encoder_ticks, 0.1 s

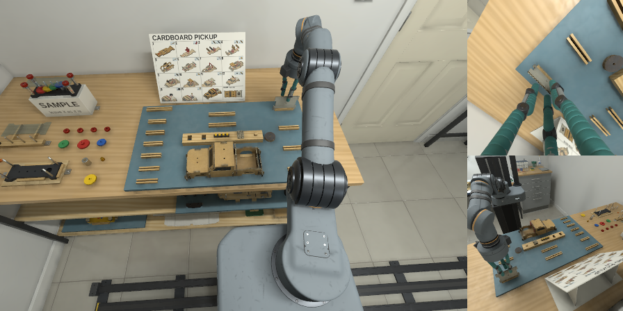R joints 11 -1 64 41 -22 81 -124, 745 -119 109, 11 0 -99, -99 1 -11, 28. Torso joints 774. Base. Camera 8 165 775, 54 -3 -84, -6 -100 0
2174,2037,2771,2519,1798,2974,642,28,774,0,0,2048

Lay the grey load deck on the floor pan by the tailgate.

2175,2037,2766,2530,1801,2967,645,28,774,0,0,2048
